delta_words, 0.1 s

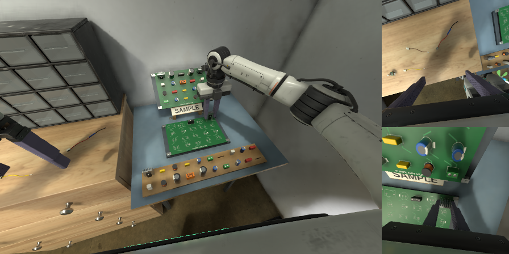R 92 428 450, 0 100 0, 96 0 27, 33. L -383 293 131, 0 100 0, 99 0 14, 128. Base. Head -8 49. Camera 1329, 0 75 66, 100 0 0

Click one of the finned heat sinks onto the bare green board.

R down 5 tipaway 0 close 10 B500500500
